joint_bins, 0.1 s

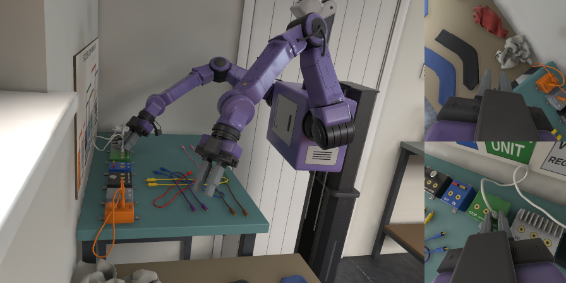R joints 112 31 43 79 133 22 148, 693 -144 877, 51 46 -72, 67 -75 0, 16. L joints 163 -15 -27 123 16 -21 28, 467 445 993, 34 42 -84, 77 -64 -1, 20. Torso joints 685. Base. Camera 589 1173 1349, -17 -94 -31, -98 14 11

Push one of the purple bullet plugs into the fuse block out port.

131 130 126 132 127 128 129 69 128 128 128 128 128 128 128 55 128 128 128 128
